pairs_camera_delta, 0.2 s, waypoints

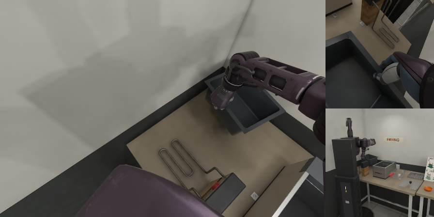R 241 -12 609, 37 23 90, -69 72 10, 0, tips 16 33 103, 18 44 106, 4 43 104, -10 38 101, -23 39 91. Base. Head 36 59. Camera 674, 0 -52 -85

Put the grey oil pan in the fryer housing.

position x=+7 y=+10 z=-56 rotation rx=+0.0 ry=+5.6 rz=+8.3 thumb thumb_x=+4 thumb_y=+42 thumb_z=-34 index index_x=-3 index_y=-30 index_z=-19 middle middle_x=+0 middle_y=-13 middle_z=-8 ring ring_x=+1 ring_y=-3 ring_z=-2 little little_x=-1 little_y=+0 little_z=+0
